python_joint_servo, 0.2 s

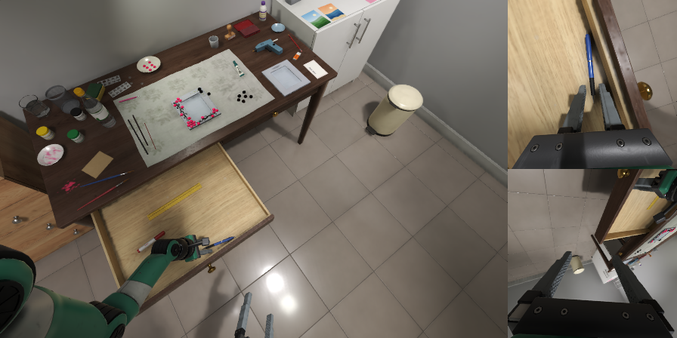R joints -40 -38 128 0 -45 40, 188 -39 237, 54 46 -70, -15 88 46, 80. L joints 36 -24 76 24 -43 110, 139 220 14, 33 -10 -94, -29 -96 0, 25. Torso joints 398. Base. Camera 236 48 921, 25 33 -91, 80 -61 0
right.servo_j([-0.704, -0.663, 2.229, 0.004, -0.777, 0.703])
right.gripper.move(0.080)
left.servo_j([0.637, -0.414, 1.330, 0.415, -0.749, 1.923])
left.gripper.move(0.025)
torso.move(0.398)
base.move(0.000, 0.000, 0.000)

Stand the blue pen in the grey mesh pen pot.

right.servo_j([-0.698, -0.665, 2.231, 0.009, -0.778, 0.695])
left.servo_j([0.631, -0.412, 1.324, 0.417, -0.743, 1.927])
left.gripper.move(0.001)
